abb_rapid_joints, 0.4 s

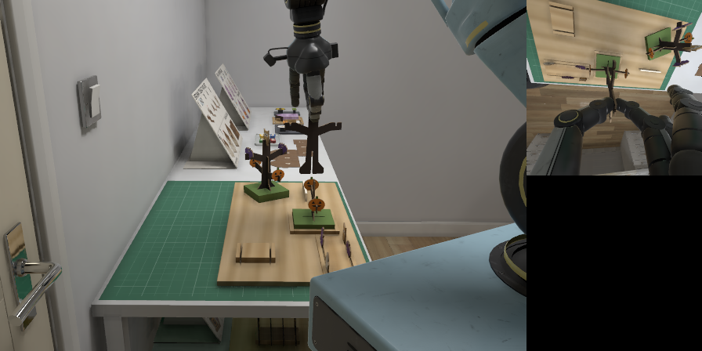R joints -12 37 -31 89 12 51 3, 797 -162 311, 8 -18 -98, 92 -36 14, 0, tips 0 -11 175, 30 97 176, 0 8 178, -30 95 177. Torso joints 585. Camera -169 453 538, 85 -42 -32, -45 -90 0
MoveAbsJ [-12.1,37.0,-31.1,89.3,11.6,51.3,2.9], vmax, fine, tool0;
g_MoveTo 0.0;
Set_thumb [0.0,-11.3,174.7];
Set_index [30.3,96.7,175.8];
Set_middle [0.0,7.6,177.7];
Set_ring [-30.3,94.8,176.6];
Set_torso [584.6];

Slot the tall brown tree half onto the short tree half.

MoveAbsJ [-11.5,38.8,-31.6,88.2,12.6,51.4,5.6], vmax, fine, tool0;
Set_thumb [0.0,7.5,164.7];
Set_index [30.3,96.6,175.9];
Set_middle [0.0,-23.6,159.1];
Set_ring [-30.3,94.9,176.3];
